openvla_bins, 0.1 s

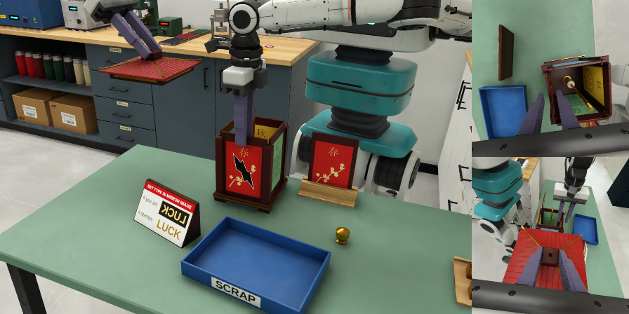R -208 -260 961, 64 76 7, -40 41 -82, 35. L 19 -45 894, -1 89 45, 40 -41 82, 28. Base. Camera 555, 1 -89 -46

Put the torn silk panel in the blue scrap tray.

128 128 128 128 128 128 1 128 128 128 129 127 127 0 128 128 128
